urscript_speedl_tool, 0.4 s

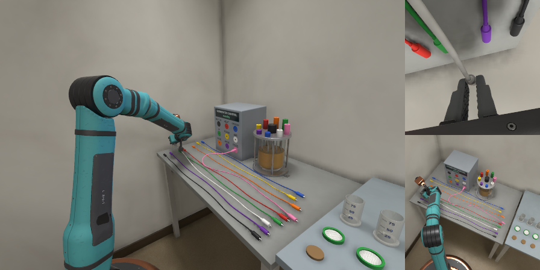R -218 425 1168, -41 57 71, -86 -1 -50, 12. Base. Camera 1251, -2 31 95, 100 7 0

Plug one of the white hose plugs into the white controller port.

speedl(in_tool([-0.017, -0.067, -0.154, 0.42, 0.27, 0.44]), a=5)
rq_move(254)
set_base([0.000, 0.000, 0.000])
